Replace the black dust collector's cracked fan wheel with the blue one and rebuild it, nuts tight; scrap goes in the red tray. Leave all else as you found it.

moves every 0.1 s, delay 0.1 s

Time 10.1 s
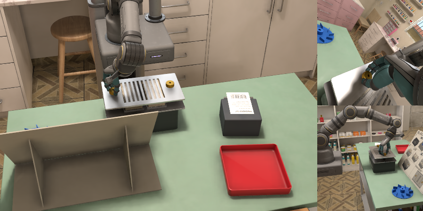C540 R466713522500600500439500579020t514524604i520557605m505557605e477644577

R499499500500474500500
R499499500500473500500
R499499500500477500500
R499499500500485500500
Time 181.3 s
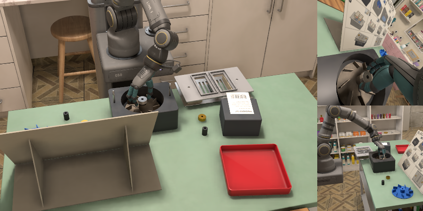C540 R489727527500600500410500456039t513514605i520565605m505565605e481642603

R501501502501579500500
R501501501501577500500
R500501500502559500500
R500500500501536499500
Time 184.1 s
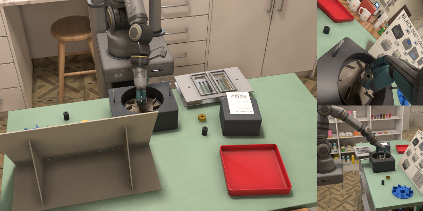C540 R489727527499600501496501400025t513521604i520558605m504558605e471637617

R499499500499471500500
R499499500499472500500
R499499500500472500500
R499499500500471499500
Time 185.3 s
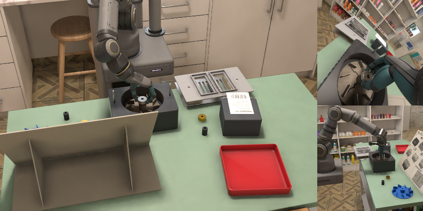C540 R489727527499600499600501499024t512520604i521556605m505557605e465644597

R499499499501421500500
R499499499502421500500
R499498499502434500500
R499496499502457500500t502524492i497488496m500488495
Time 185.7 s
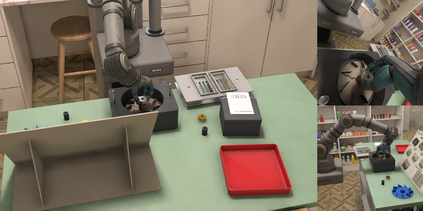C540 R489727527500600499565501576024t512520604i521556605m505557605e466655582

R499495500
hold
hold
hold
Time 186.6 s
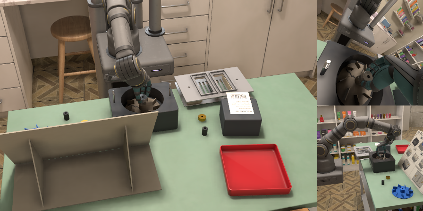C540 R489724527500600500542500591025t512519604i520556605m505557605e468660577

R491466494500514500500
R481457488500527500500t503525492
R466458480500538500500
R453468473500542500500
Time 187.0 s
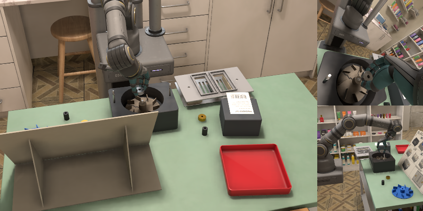C540 R487716526500600500553500585025t512519604i520556605m505557605e467659579

R444484468500544500500
R440498466500545500500
R440511466500545500500
R442521467499545500500
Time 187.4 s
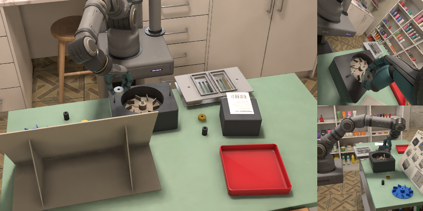C540 R469709516500600500589500546025t512519604i520556605m505557605e459660578

R446533469499545500500
R451542471499545500500
R459551476499545500500
R467558480500545500500e492499504
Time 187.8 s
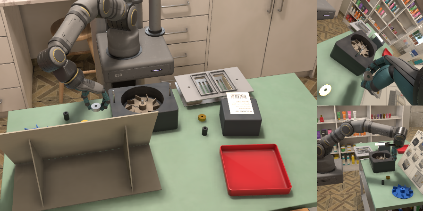C540 R452719506500600500600500498025t512519604i520556605m505557605e450664577

R477560487499543500500
R485558492499538501500
R492546497499527501500t504525492
R496533499
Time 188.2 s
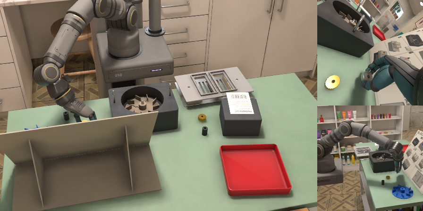C540 R445737501501600500589499454025t512519604i520556605m505557605e448664578

R499520500
R500512500
hold
hold
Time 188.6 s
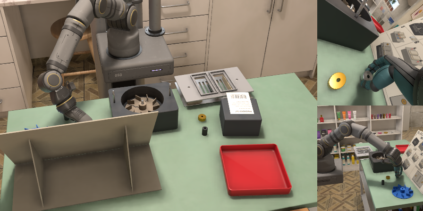C540 R444744501500600500585500447025t513519605i520556605m505557605e448664578

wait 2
R500499500t502519495i499491498m500491497
R500498500t501507499i500497499m500497499
R500495500t500499500i500501500m500501500
R500490500t500499500i500501500m500501500
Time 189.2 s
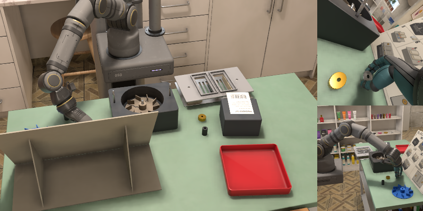C540 R444744501500600499585500447026t513518605i520557605m505557605e448664578

R500485500t500499500i499502500m500502500
R501477500t500498500i500502500m500502500
R503463502500498500500t500495500i500506500m500506500
R507448504500496500500t500491500i500511500m500511500
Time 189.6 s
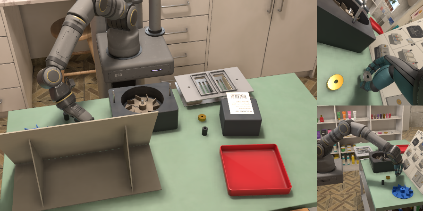C540 R444739501500600499585500447031t513516605i520559605m505560605e448663579

R515439509500494500500t500489500i500513500m500513500
R523438514501492500500
R533443519501492500500
R541450524501492500500
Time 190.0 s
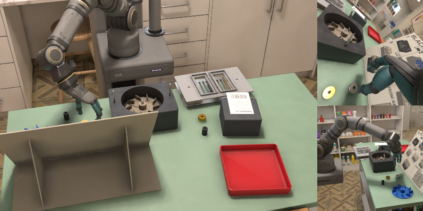C540 R449721504500600499588500453054t513506605i520572605m505573605e451656584

R548459528500492499500i500501500
R553468532500492499500
R557479534501492500500
R559490535501492500500t500501500
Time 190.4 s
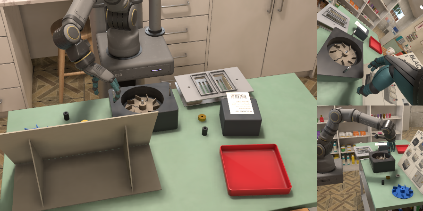C540 R464708513500600499592500460056t513504605i520573605m505573605e458647593

R558504535501492500500
R555518533500492500500
R544531527500492500500
R532539519500493500500
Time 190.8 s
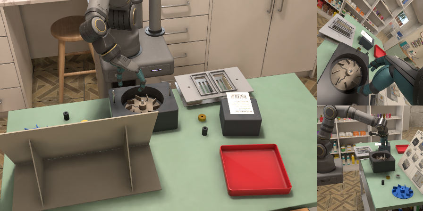C540 R483709523500600499595500469056t513505605i520573605m505573605e464641603

R518536511
R509528505
R503518502
R500511500
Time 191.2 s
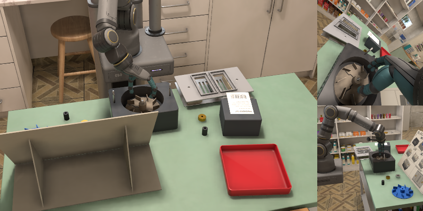C540 R489720527499600499596500473056t513505605i520573605m505573605e465641603

R500506500
hold
hold
hold
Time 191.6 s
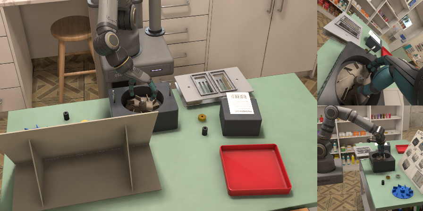C540 R489722527500600499596500473056t513505605i520573605m505573605e465641602

R499512500t500501500i500498500m500497500
R499523500t500507500i500492500m500492500
R499528500t500511500i500488500m500488500
R499524500t500510500i500488500m500488500
R500516500t500510500i500488500m500488500
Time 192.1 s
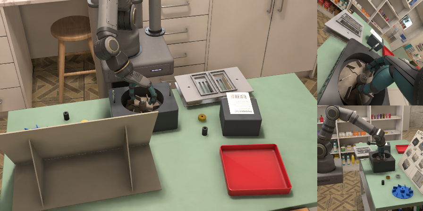C540 R489728527500600499596500473044t513510605i520567606m505567606e464643600

R500509500t500510500i500494500m500495500
Rt500510500i500494500m500494500
Rt500501499i500498499m500498499
Rt500505498i499495499m500495498
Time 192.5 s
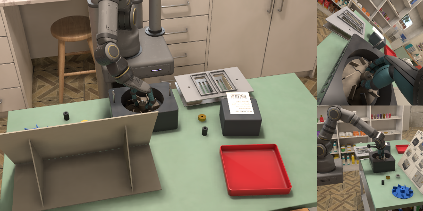C540 R489732527500600499596500473023t513522605i520557606m505557606e464643598

Rt501513495i499492497m500492496
Rt502517494i499491497m500491496
Rm500492497
Rt501517495i498489497m500490497
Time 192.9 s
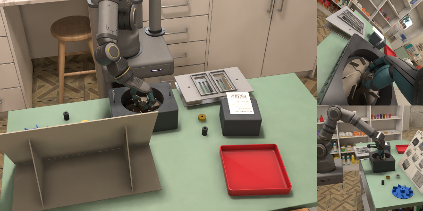C540 R489732527500600499596500473019t513523604i520555605m505555604e464643598

hold
hold
hold
R499497500
R499492500
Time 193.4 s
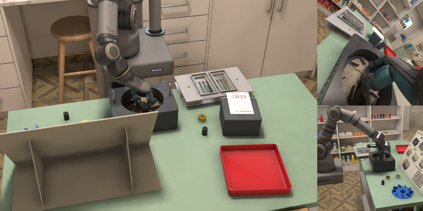C540 R489732527500600499596500473019t513523604i520554605m505555605e464643598

R499485500
R499479500
R499474500
R499472500
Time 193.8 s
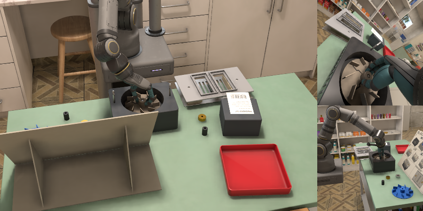C540 R489728527500600499596500473019t513523604i520554605m505555605e464643600

R499473500
R499477500
R500484499
R500489499
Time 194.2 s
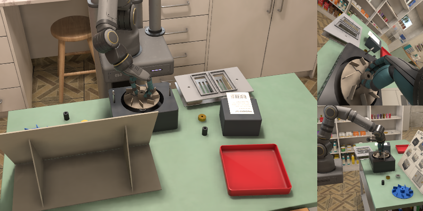C540 R489719528500600499596500473019t513523604i520554605m505554605e465641603

hold
hold
hold
hold
R509493489501507499500
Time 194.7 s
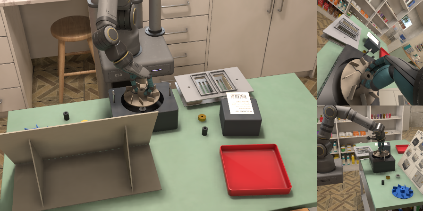C540 R489718527500600499596500473019t513523604i520554605m505554605e465641604

R519488476501515499500
R531488462500523500500
R539492453500528500500
R544497448499531500500
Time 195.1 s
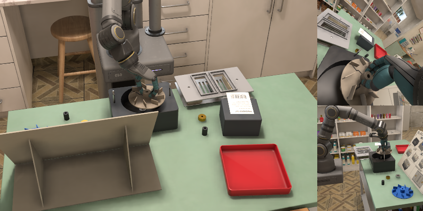C540 R495715520500600500591501458019t513523604i520554605m505554605e466641602

R546501445499533500500
R547506445499533499500
R547511445499533499500
R545518447498533499500
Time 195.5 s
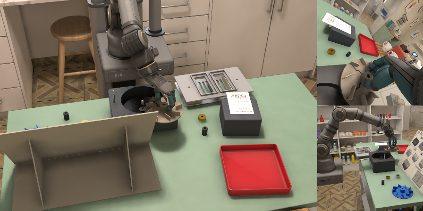C540 R509715503499600501571501429019t513523604i520554605m505554605e472646594

R542525450498533500500
R533529462498528500500
R523529474498522500500
R513521487498514500500
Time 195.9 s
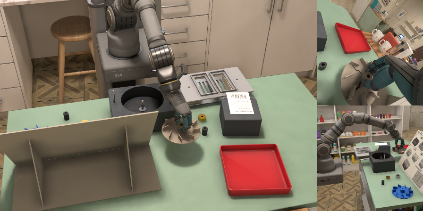C540 R521723488500600501543501410019t513523604i520554605m505554605e485656584

R506511494
hold
hold
hold
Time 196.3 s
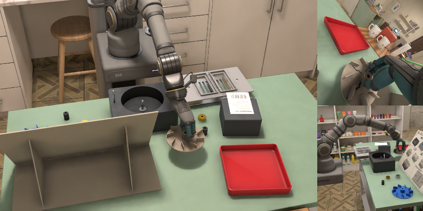C540 R523727486500600500535500406019t513523604i520554605m505554605e490660582

hold
B501503500
B506512500
B512525500
B518538500
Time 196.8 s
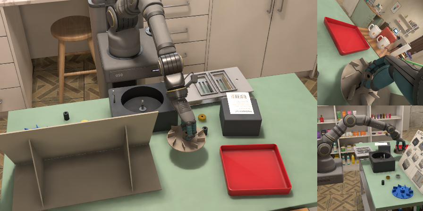C540 R525727485500600499535499406019t513523604i520554605m505554605e492660582

B522547500
B524553499
B525555499
B525554500
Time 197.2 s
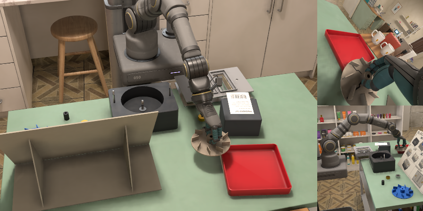C540 R545727480500600500535500406019t513523604i520554605m505554605e512660577

B523549500
B519540500
B513528500
B507515500
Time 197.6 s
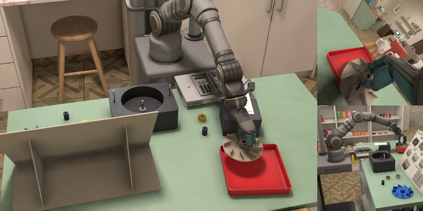C540 R568728475499600500535500406019t513523604i520554605m505554605e535660572

hold
hold
hold
hold
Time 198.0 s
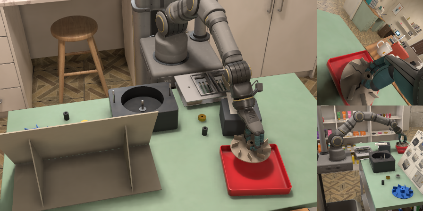C540 R571727474500600500535500406019t513523604i520554605m505554605e538660571

hold
hold
R502509489
R504519479
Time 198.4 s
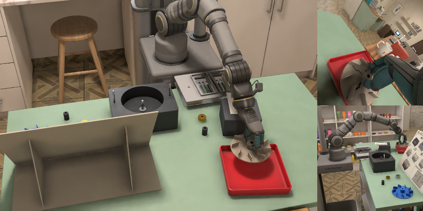C540 R571727474500600500535500406019t513523604i520554605m505554605e539660571

R506530471
R505534471500500499500
R503531480
R501524489
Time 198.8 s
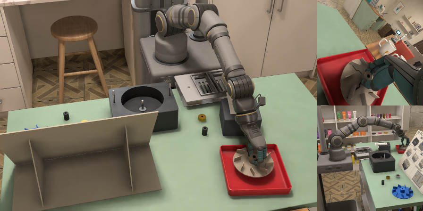C540 R573736466500600500535500406019t513523604i520554605m505554605e540671564

R500516496
R500510498
hold
hold
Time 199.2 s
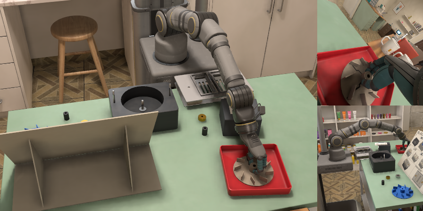C540 R573742464500600500535500406019t513523604i520554605m505554605e540677561

hold
Rt502513496i499493498m499493497
R499498500t501505499i500498499m500497499
R499495500t500499500i500501500m500501500
R499490500t500499500i500501500m501502500
R499482500t500499500i500502500m500502500
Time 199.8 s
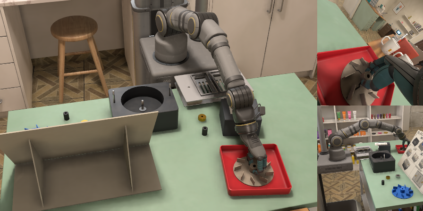C540 R573742464500600500535500406021t513521604i520555605m505555605e540677561

R499474501t500498500i500502500m500502500
R498459501500503500500t500495500i500506500m500506500
R495445502500506500500t500489500i500511500m500511500
R489435503500508500500t500486500i500516500m500516500
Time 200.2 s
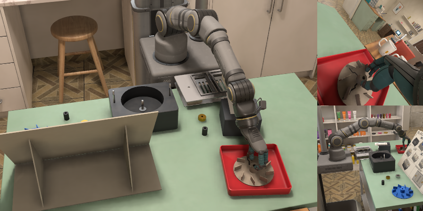C540 R573736464500600500535500406025t513520604i520557605m505557605e540674562

R483431504500509500500
R474432506500509500500
R467434508500510500500
R459439510501510500500
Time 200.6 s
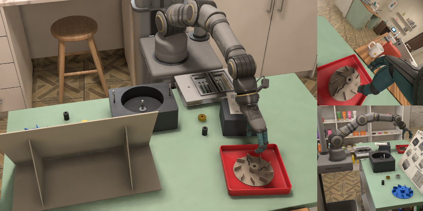C540 R569714465500600499526499403054t513506604i520573605m505573605e538667566

R453444512501510500500
R446451514501510501500
R441457515500510500500
R437463516500509500500
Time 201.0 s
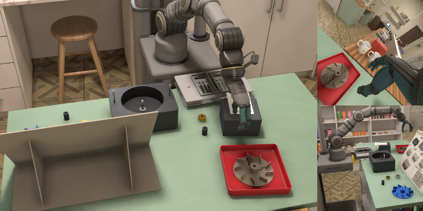C540 R555695469500600500515500401056t513505604i520574605m505574605e534658571

R434469516500509500500
R432476517501509500500
R431481518501510500500
R429487518501510501500
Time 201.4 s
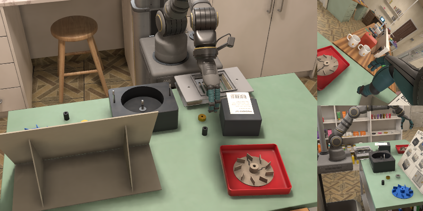C540 R535685474501600499505499400056t513505604i520574605m505574605e527650578

R429491518500510501500
R428497518500510501500
R428501518500510500500
R428507518500510500500
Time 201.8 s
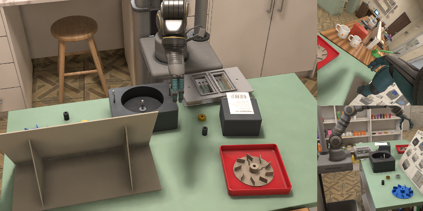C540 R515682479500600500495500400056t513505604i520574605m505574605e521645583

R429511518500510500500
R430516518500510500500
R431521517501510500500
R433527517501510500500
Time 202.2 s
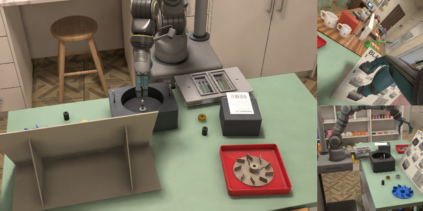C540 R490684486500600499483499401056t513505604i520574605m505574605e515643587

R436532516501510500500
R439538515500510500500
R443544514500510501500e489506490
R448550513500509501500e489508488
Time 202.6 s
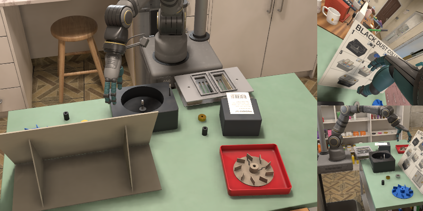C540 R469694491501600500472500404056t513505604i520574605m505574605e511644586

R455556512500509501500
R463561510500510500500
R472564507500510500500
R482558505500508500500
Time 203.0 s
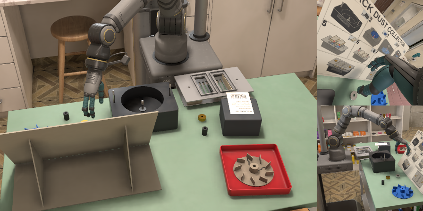C540 R454711495500600500463500407056t513505604i520574605m505574605e507647582

R490548503500507501500
R495530502
hold
hold
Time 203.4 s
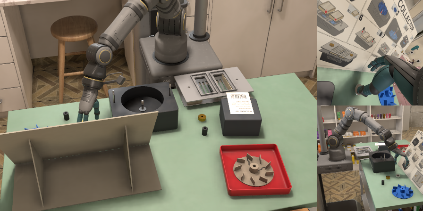C540 R449727497500600500455500411056t513505604i520574605m505574605e504650578

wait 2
R500500499
hold
B499497500
B494488500
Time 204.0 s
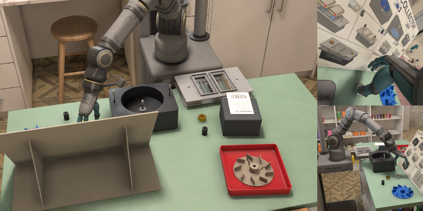C540 R449728497500600500455500411056t513505604i520574605m505574605e504651577

B488475500
R498500501 B482462500
B478452500
B475446500
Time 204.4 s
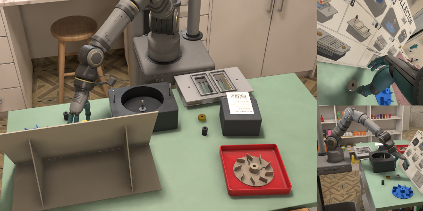C540 R439728499499600500455500411056t513505604i520574605m505574605e494651579

B474445500
B475447499
B478453499
B482462500
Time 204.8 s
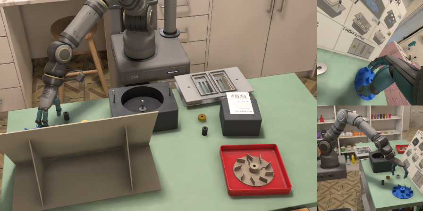C540 R414729505500600500454500411056t513505604i520574605m505574605e470651585

B488473500
R502499499500500500500 B494487500
R502500499
hold
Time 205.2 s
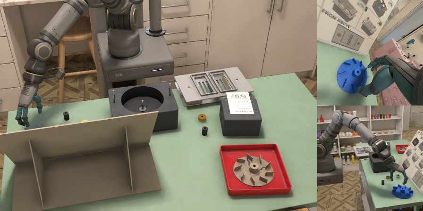C540 R401729508500600500454500411056t513505604i520574605m505574605e456651588

hold
R499500500
hold
hold
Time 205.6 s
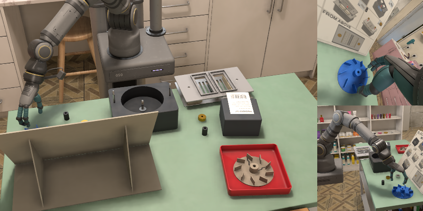C540 R402729508500600500454500411056t513505604i520574605m505574605e457651588

R502502492
R503505484
R504510478
R504514479
R503516485
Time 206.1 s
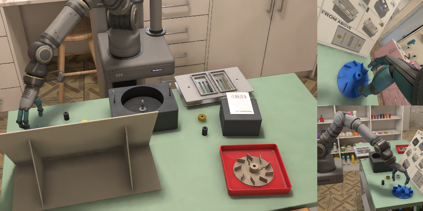C540 R402730504500600500454500411056t513505604i520574605m505574605e457653586

R502516492
R501512497
R500509499
hold
